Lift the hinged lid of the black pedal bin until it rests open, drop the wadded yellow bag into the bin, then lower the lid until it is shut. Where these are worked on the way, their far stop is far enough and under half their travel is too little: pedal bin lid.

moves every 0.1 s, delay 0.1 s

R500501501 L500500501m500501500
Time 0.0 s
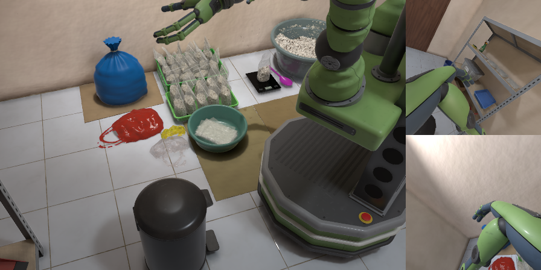C546 R536674613408517464463494593118t515472641i523610644m506610644e625581622 L472623467407536503503500600118t515527641i523390644m506390644e569546436

L498503503502500499500t500495502i500506500m500506500
L496508505505501497500t500489502i500512500m500512500
L493515508508501495500t500489501i500512500m500512500
R500500501 L491520509510501494500t500492503i500512500m500512500
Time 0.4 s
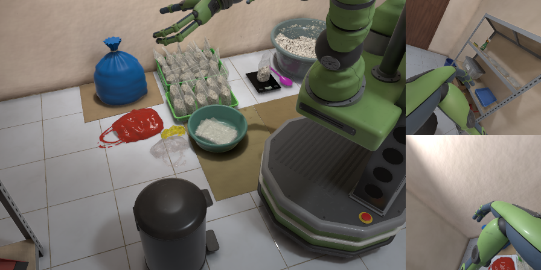C546 R536674613408518464463494593118t515472641i523610644m506610644e625581622 L471625468407538504503496600105t515519643i523399644m506399644e568546436

L489526510512501492500t500489500i500512500m500512500
L489532511515501491500t500486501i500512500m500512500
L490539512517501489500i500512500m500512500
L491543512518500488500t500496500i500512500m500512500
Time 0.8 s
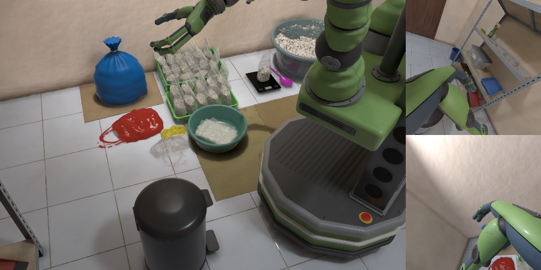C546 R536674613408518464463494593118t515472641i523610644m506610644e625581622 L467636472412545512503479598076t515505645i523414644m506414644e565546438

L493547509518499487500i500512500m500512500
L496550507518498487500t500496498i500505500m500505500
L499553505518496487500t500495500i500505500m500505500
L503555504517495487500t500490501
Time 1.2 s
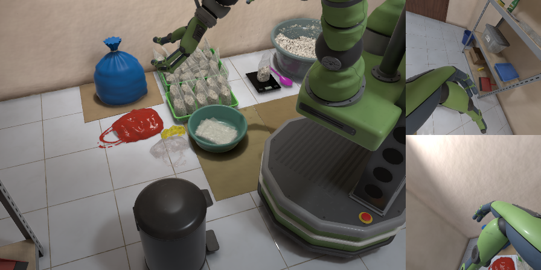C546 R536674613408518464463494593118t515472641i523610644m506610644e625581622 L465654475419555522496458591061t515502645i523426644m506426644e558547441

L507558501516493487500t500488502
L510559498515492487500t500496501i500504499m500502499
L513560496515491488500t500488502i499509498m500505499
L515560494514490488500t499500500i500499500m500500501
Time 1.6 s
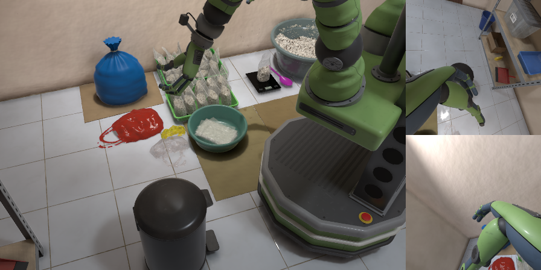C546 R535674613408518464463494593118t515472641i523610644m506610644e625581622 L468675476426562527481442579046t515492646i523431643m506430643e547550446

L518560492513488489500t500493501i500501500m500501500
L520559490511487490500t500502499i501495501m500497500
L523558490510486491500m500498500
L524557489509485492500
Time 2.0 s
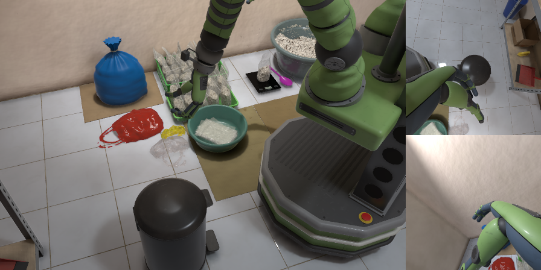C546 R535674613408518464463494593118t515472641i523610644m506610644e625581622 L474697472431567527462434565042t515488647i523431643m506430643e534556451

L525556487508483494500i500499500
L526556486508482496500
L528555486507481497500
L529555485507480498500
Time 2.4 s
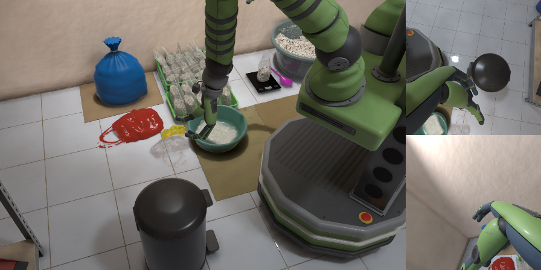C546 R535674613408518464463494593118t515472641i523610644m506610644e625581622 L483718467431569520445431547045t515489646i523430644m506429644e518568452

L529553485506479500500
L528551484506479501500e467565461
L528549484505479503500
L527547484505479504500
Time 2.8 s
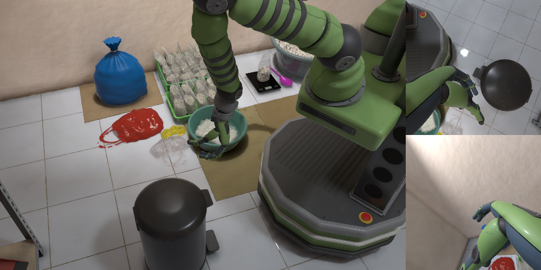C546 R535674613408518464463494593118t515472641i523610644m506610644e625581622 L493738460427569506435429526045t515489646i523430644m506429644e503590442

L526545485504479506500
L525543485504479507500
L524542485504480508500
L523540485503480509500
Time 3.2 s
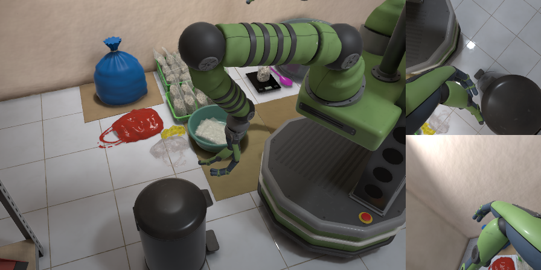C546 R535674613408518464463494593118t515472641i523610644m506610644e625581622 L502754454423563490436423505045t515489646i523430644m506429644e496616428

L520537486503481509500
L518534487502483509500e518566464
L513530487502486509500e526558458
L510526488502488508500e532552458
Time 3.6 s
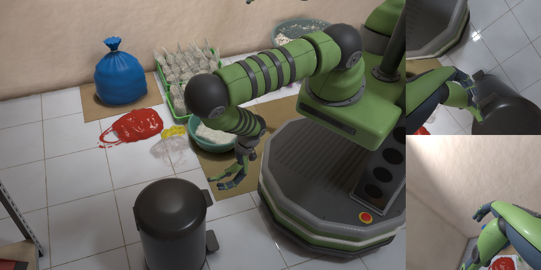C546 R535674613408518464463494593118t515472641i523610644m506610644e625581622 L509767447421555474446416488045t515489646i523430644m506429644e499641416

L504519491501491506500e528537467
L500513494501493505500e523527477
L498508497500496503500e514515486
hold
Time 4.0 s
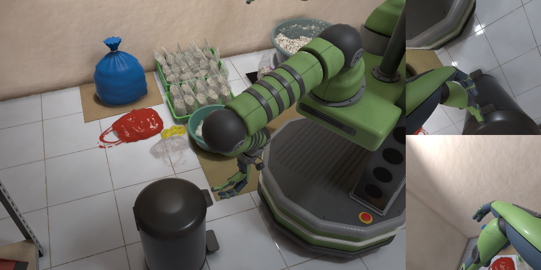C546 R536674613408518464463494593118t515472641i523610644m506610644e625581622 L510774443420549465455413481045t515489646i523430644m506429644e509657404

hold
L500499500500500500500
hold
hold
L500500501
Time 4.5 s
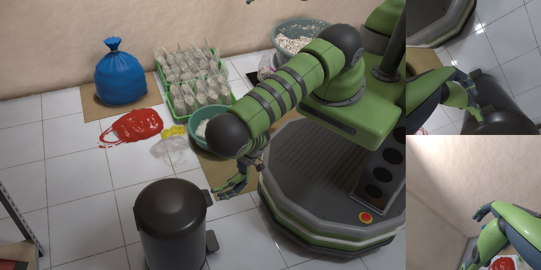C546 R535674613408518464463494593118t515472641i523610644m506610644e625581622 L510774443420549464456413480045t515489646i523430644m506429644e511659402

hold
L500500502
hold
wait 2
L488500497
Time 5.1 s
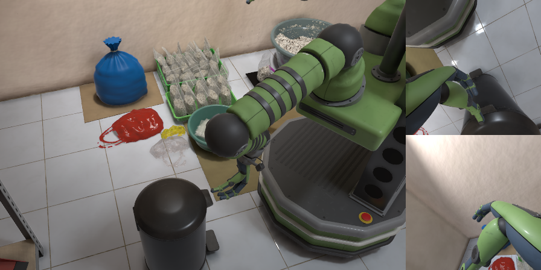C546 R536674613408518464463494593118t515472641i523610644m506610644e625581623 L510774443420549464456413480045t515489646i523430644m506429644e510659402

L477500494
L470499492
L473496493
L482488495500499498500
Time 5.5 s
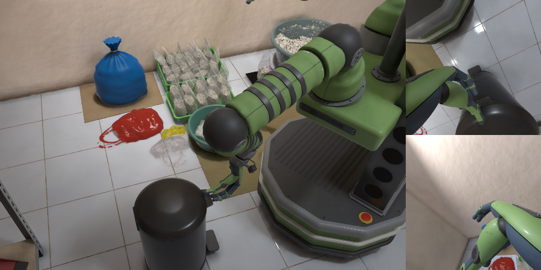C546 R536674613408518464463494593118t515472641i523610644m506610644e625581623 L502774441420548464456413480045t515489646i523430644m506429644e509655402

L490480498501499496500
L495470500501499494500
L493462499501500492500
L490456498501500490500
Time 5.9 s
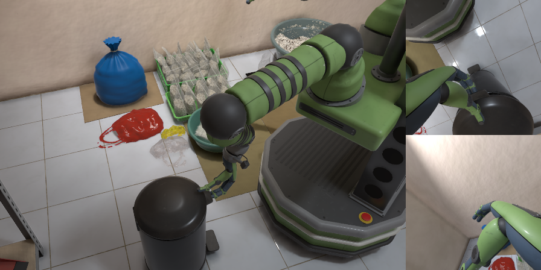C546 R535674613408518464463494593118t515472641i523610644m506610644e625581623 L499767440423553464451415479046t515489646i523429644m506428644e508644403

L488454497502499489500m500501500
L485455496502499490500i499501500
L483456496501499490500
L480457494500500490500i499502500m500502499
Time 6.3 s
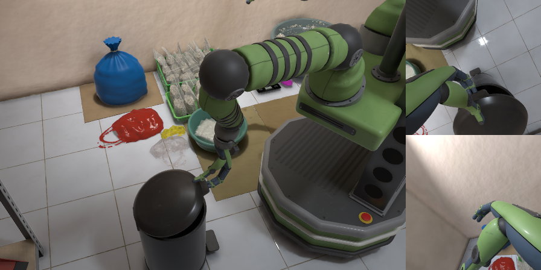C546 R535674613408517464463494593118t515472641i523610644m506610644e625581623 L495751439431563465441423477046t515489646i523428644m506428644e507619407

L478458494500500490500i500502500
L476460493501500491500
L474462493501499491500
L471464492500499492500
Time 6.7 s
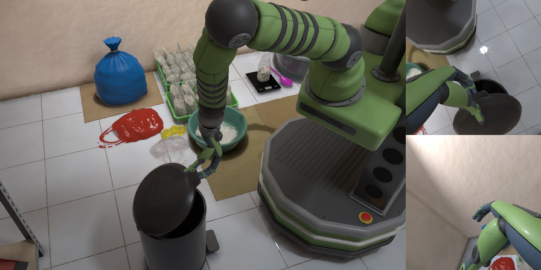C546 R535674613408517464463494593118t515472641i523610644m506610644e625581623 L487737437439571466432431477045t515489646i523429644m506429644e511594418

L469465492500500492500e515472512
L468468492500501492500e514483499
L467470491500501492500
L465472491500501492500
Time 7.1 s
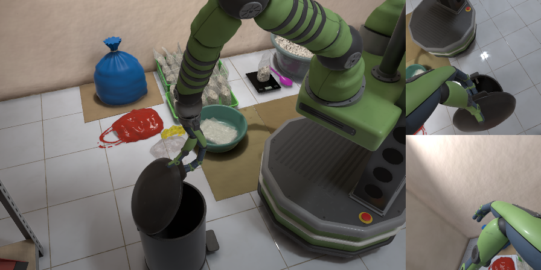C546 R535674613408518464463494593118t515472641i523610644m506610644e625581622 L476724434446577466425438477045t515489646i523430644m506429643e516582423

L464474490500502493500
L462477489499502494500
L461481489499502495500
L459484488499502496500
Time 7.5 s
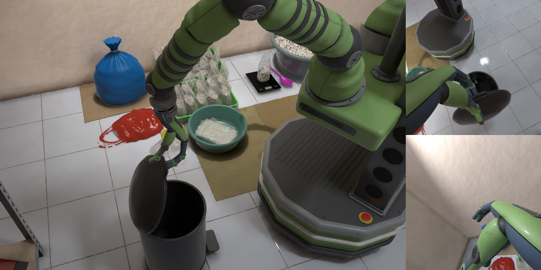C546 R536674613408518464463494593118t515472641i523610644m506610644e625581623 L463715430453581466420444479045t515489646i523430644m506430643e518581421

L458487487499503496500
L457489487499503497500i501500499
L458493488498503498500
L462496489498503499500m500499501
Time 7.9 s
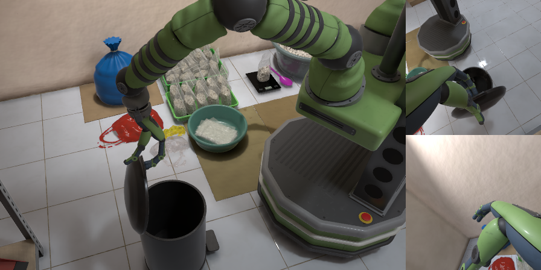C546 R535674613408518464463494593118t515472641i523610644m506610644e625581622 L447711425456584467416449482044t515489646i523430643m506430643e514587420

L467498491498503499500
L475499492499503500500i499500501
L481501494
L487502496m500497501
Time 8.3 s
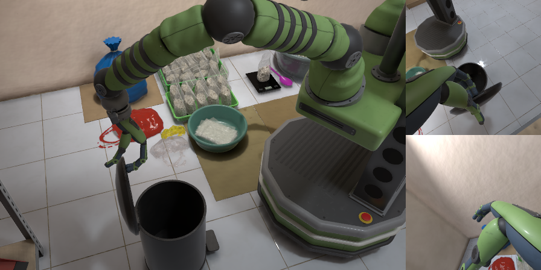C546 R535674613408518464463494593118t515472641i523610644m506610644e625581623 L436710422456584468415450486044t515489646i523430644m506431643e509593421

L490502497499501500500
L493502498
L494501498m500495502
L497501499500501500500
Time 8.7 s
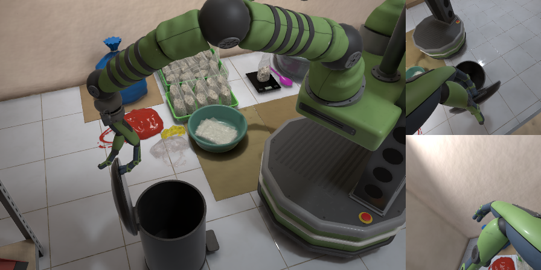C546 R535674613408518464463494593118t515472641i523610644m506610644e625581623 L432710421456584468415450487044t515489646i523430644m506432643e508596421

Lm501494502
hold
hold
Lm500501500
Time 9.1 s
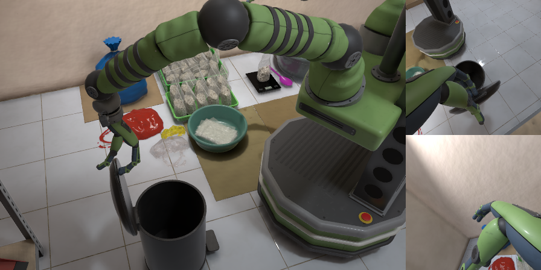C546 R535674613408518464463494593118t515472641i523610644m506610644e625581623 L431711420456584468414450487046t515489646i523430644m507426645e507597421

L501497507t500505499i500494500m499498499
L502492518t500511499i500489500m499492499
L503489533t500516498i500485500m500486500
L505491547t500517497i500484500m500484500e496495514
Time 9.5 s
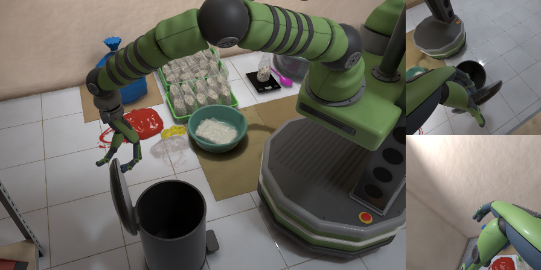C546 R535674613408518464463494593118t515472641i523610644m506610644e625581623 L432709424455584468414450487060t515496646i523421644m506421644e507596422

L506497557t500515500i500486500m500486500e492499518
L507503562t500511501e489503521
L507507565e486506525
L508511565500499500500t500502500e484510526
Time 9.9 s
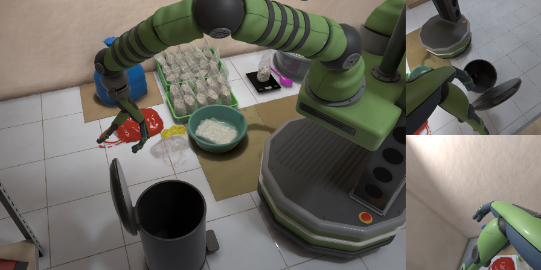C546 R535674613408518464463494593118t515472641i523610644m506610644e625581622 L434709444455584468415450487093t515513646i523405644m506405644e505595428

L508514565501497501500
L508516564503494502500
L508517564505491502500
L508518564507490502500
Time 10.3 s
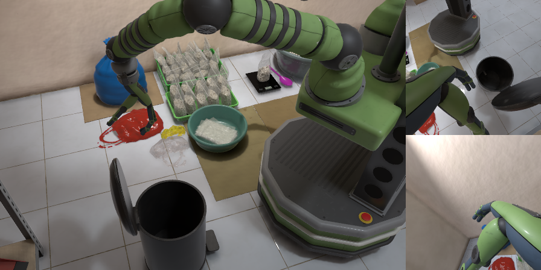C546 R535674613408518464463494593118t515472641i523610644m506610644e625581623 L437714467456584468416449482095t515514646i523405644m506405644e499598438

L508519563507489502500
L508520562508489503500
L508520562508488503500
L508521562509488503500
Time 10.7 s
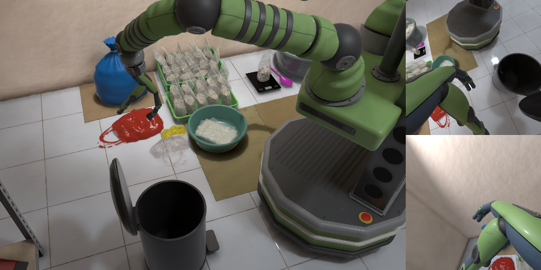C546 R535674613408518464463494593118t515472641i523610644m506610644e625581622 L440721490458585469421449466095t515514646i523405644m506405644e495604448

L508522562510487503500
L507523561510487503500
L507523560511487503500
L508524560511487502500
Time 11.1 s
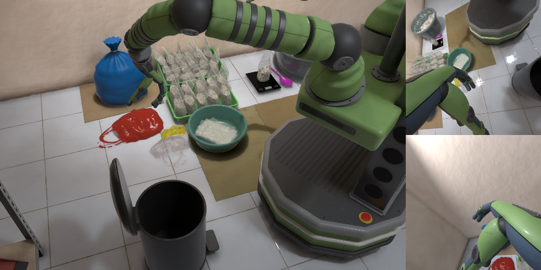C546 R535674613408518464463494593118t515472641i523610644m506610644e625581622 L443729513460587472430451448095t515514646i523405644m506404644e491611457

L508524560512487502500
L508525560512486502500
L508525559512486503500
L508525559513485503500
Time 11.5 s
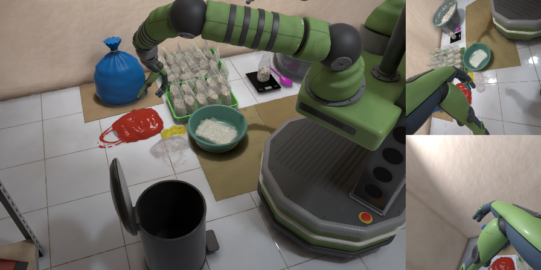C546 R535674613408518464463494593118t515472641i523610644m506610644e625581622 L446739535462590478442459430095t515514646i523405644m506404644e489619467

L508526558514485503500
L508526558514485502500
L508527558514485502500
L508527558515484502500
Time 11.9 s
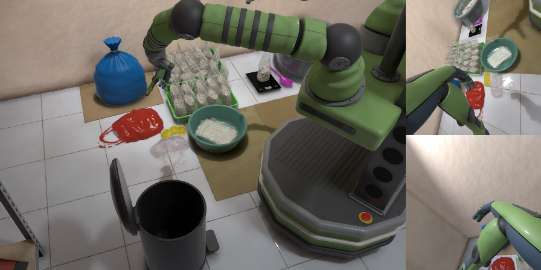C546 R535674613408518464463494593118t515472641i523610644m506610644e625581622 L449748557464592486458470414095t515514646i523405644m506404644e488627479

L508528556516483502500
L508529555516483502500
L508529554516484502500
L508529552515484502500
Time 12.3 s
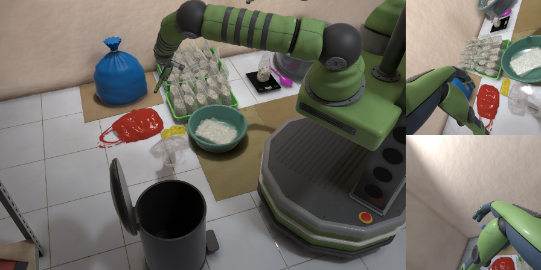C546 R535674613408518464463494593118t515472641i523610644m506610644e625581622 L452759578464593496478487403095t515514646i523405644m506404644e491636493

L507529549515484502500
L506528546514484502500
L505526539513486502500
L504523532512488501500
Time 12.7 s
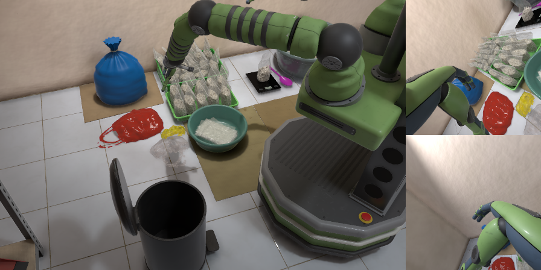C546 R535674613408518464463494593118t515472641i523610644m506610644e625581622 L454770596463593505498505400095t515514646i523405644m506404644e499645512

L503520524509491501500
L502518517506494501500
L502513511503496501500
L501508505
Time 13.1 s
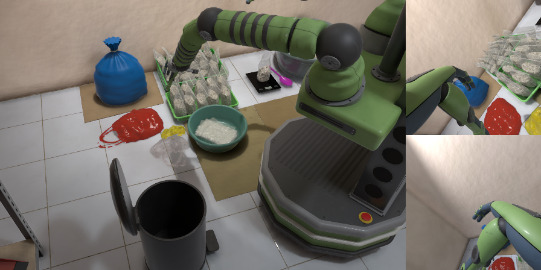C546 R535674613408518464463494593118t515472641i523610644m506610644e625581622 L455777605462592511509516402095t515514646i523405644m506404644e505655520

hold
L500500500
hold
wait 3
L501499499
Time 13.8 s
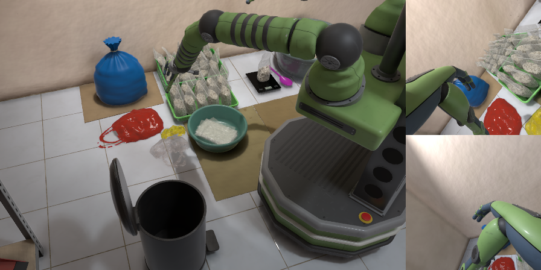C546 R535674613408518464463494593118t515472641i523610644m506610644e625581622 L455778606461592511510516402095t515514646i523405644m506404644e507658522

hold
hold
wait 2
R501502500 L500501500
R501506500e500506499 L500505500e500506500
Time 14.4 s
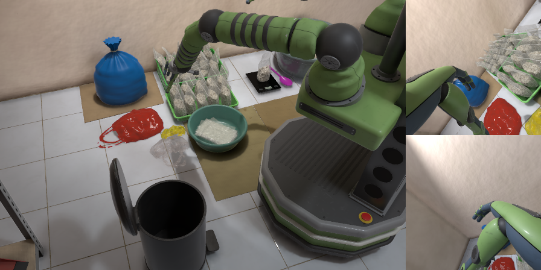C546 R535674613408518464463494593118t515472641i523610644m506610644e625581622 L455778606461592511510516402095t515514646i523405644m506404644e507657522

R501512501e500512499 L500511500e500512500
R501518501e501518499 L501517501e500518500
R501522500e500522500 L500522501e500523499
R501527500e498527501 L500527500e500528499
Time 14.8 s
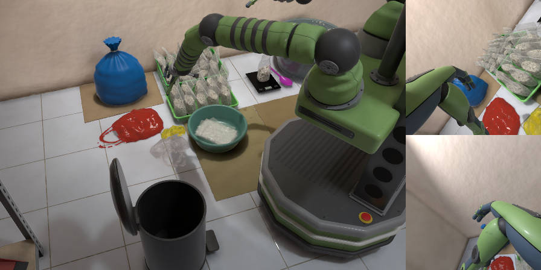C546 R535679613408518464463494593118t515472641i523610644m506610644e625585622 L455783606461592511510516402095t515514646i523405644m506404644e507661522

R501530500e497529502 L500530500e501531499
R500528501e498528501 L501527500e500528499
R500527501e499527501 L501526500e500528499
R501525500e499525500 L500525500e500526499
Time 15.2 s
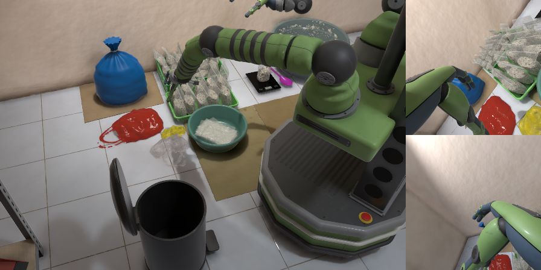C546 R535689613408518464463494593118t515472641i523610644m506610644e624595623 L455793606462592511510516402095t515514646i523405644m506404644e507672522

R501524500e500524499 L500524500e500525499
R501524500e500523499 L500524500e500524500
R501525500e500525499 L501524500e500525500
R501526500e499526500 L501526500e500527499
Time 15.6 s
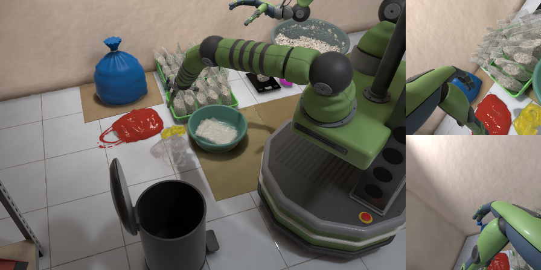C546 R535698613408518464463494593118t515472641i523610644m506610644e624604623 L455802606462592511510516402095t515514646i523405644m506404644e507681521

R501525500e500525500 L501524501e500526499
R500523501e500523499 L500523500e500524499
R500524501e500524499 L500523500e500524500
R501525500e500525499 L500525500e500525500
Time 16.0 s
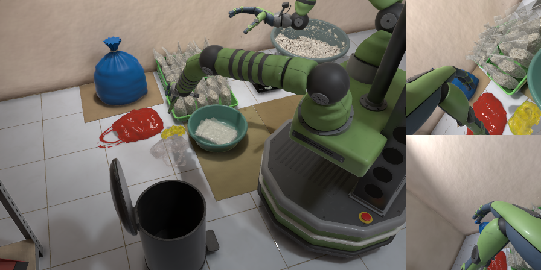C546 R535707613408518464463494593118t515472641i523610644m506610644e624614623 L455811606461592511510516402095t515514646i523405644m506404644e507690521

R501526500e500526500 L500526500e500526500
R501525500e500525500 L500525500e500526499
R500523501e500523499 L500522500e499523499
R501524500e500524499 L501523500e499524499
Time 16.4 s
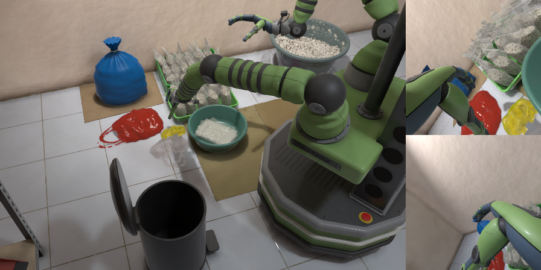C546 R535717613408518464463494593118t515472641i523610644m506610644e624623623 L455821606462592511510516402095t515514646i523405644m506404644e507699522

R501524500e500524499 L500524500e500525500
R501525500e500524500 L500525500e500526500
R500524500e500524500 L500524500e500525500
R500524500e500524500 L501523500e500524499
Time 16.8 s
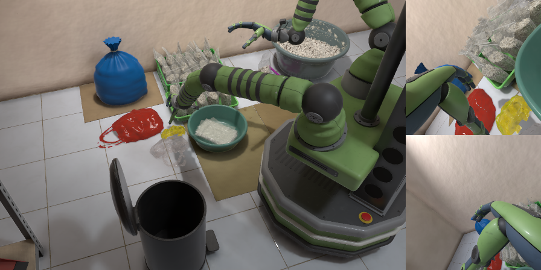C546 R536726613408518464463494593118t515472641i523610644m506610644e624632623 L455830606462592511510516402095t515514646i523405644m506404644e507708522

R501523500e500523499 L501523500e499523499
R501520501e502520498 L500520500e499520500
R501516501e503516496 L500515500e499515500
R500510500e503510497 L500509501e500510500
